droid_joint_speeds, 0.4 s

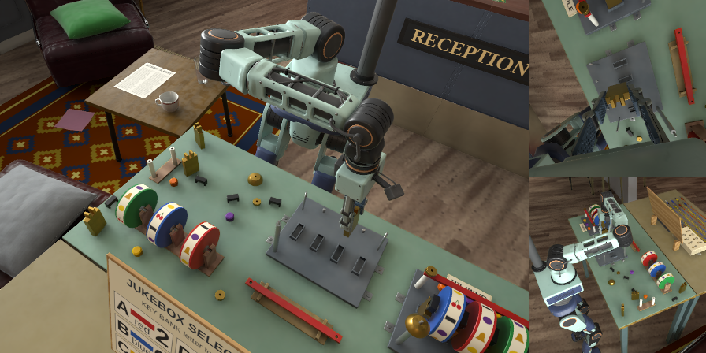R joints 23 77 95 105 -71 85 2, 420 274 183, -7 12 -99, 98 -16 -9, 45. Torso joints 425. Base. Camera 941 279 855, -59 -27 -76, -46 88 5

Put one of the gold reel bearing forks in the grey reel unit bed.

[-0.36, 0.21, -0.24, -0.33, -0.21, -0.15, -0.19, 0.74, 0.000, 0.000, 0.000, 0.000]
